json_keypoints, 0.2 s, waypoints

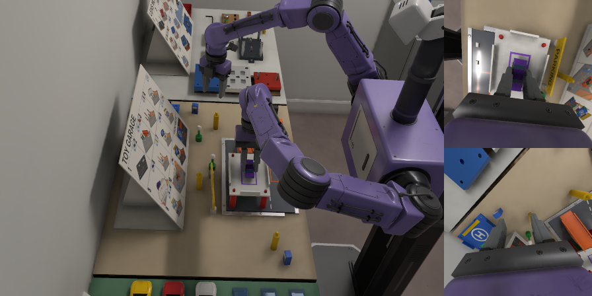R 540 -339 123, 0 0 -100, -88 48 0, 52. L 427 -8 106, -1 26 -97, 100 1 -1, 26. Base. Camera 549 908 1058, -3 -72 -69, -100 -1 6
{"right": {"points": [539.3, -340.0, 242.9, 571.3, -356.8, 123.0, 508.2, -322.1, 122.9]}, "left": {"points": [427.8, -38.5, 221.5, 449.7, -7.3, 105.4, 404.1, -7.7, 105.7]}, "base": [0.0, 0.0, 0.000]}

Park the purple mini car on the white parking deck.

{"right": {"points": [539.8, -340.9, 243.7, 572.1, -356.6, 123.7, 508.7, -322.4, 123.7]}, "left": {"points": [427.8, -39.3, 215.2, 437.0, -7.3, 99.5, 416.9, -7.8, 99.5]}, "base": [-0.1, 0.0, 0.000]}
